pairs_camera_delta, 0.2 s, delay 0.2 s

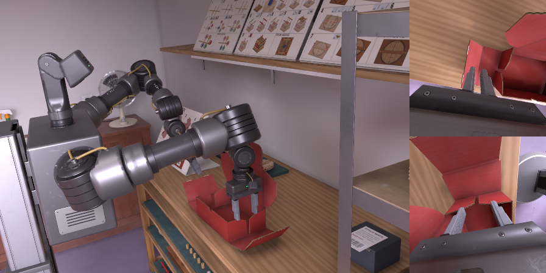R 135 251 1265, 9 95 31, -88 22 -42, 59. L -28 134 1521, 41 81 43, 45 23 -86, 13. Base. Camera 720, -9 -95 -30

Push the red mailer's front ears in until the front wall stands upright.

R: position x=+2 y=+12 z=+2 rotation rx=-0.1 ry=+0.0 rz=+0.2 grip=+2 | L: position x=-16 y=+33 z=+69 rotation rx=+2.0 ry=+0.0 rz=-3.3 | base forward=+0 left=+0 turn_left=+0.0
